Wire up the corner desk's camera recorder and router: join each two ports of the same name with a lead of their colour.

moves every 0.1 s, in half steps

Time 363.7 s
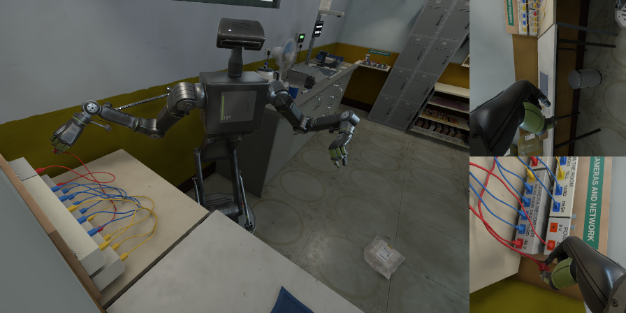C537 R326648434430570483524501403002t514533624i516557625m506545563r490543556l478542551e409647493 L634642436528573438591500541013t516472625i515434626m506456574r490459566l479461559e613642527

R535476467503468497500
R535490463501468498500
R535494461501466498500
R537496461501466498500
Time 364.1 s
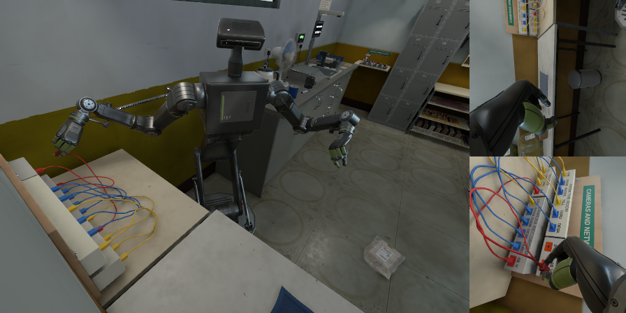C537 R334645426438571467547501412002t514533624i516557625m506545563r490543556l478542551e405644493 L634642436528573438591500541013t516472625i515434626m506456574r490459566l479461559e612642527

R537496461501468498500
R537496461501468498500
R534496459501466498500
R532500458501468498500
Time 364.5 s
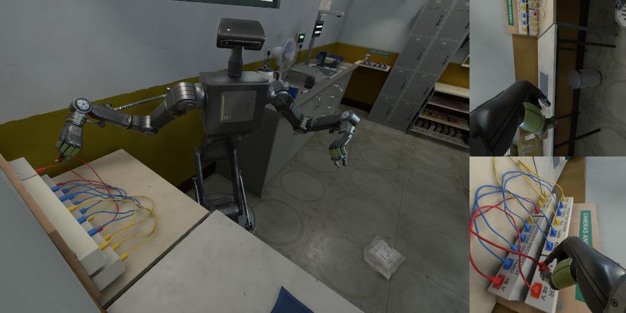C537 R342644416449572453568501427002t514533624i516557625m506545563r490543556l478542551e401642490 L634642436528573438591500541013t516472625i515434626m506456574r490459566l479461559e612642527

R518518451501472498500
R503534445501476498500
R493536454502482499500
R491530469500490500500
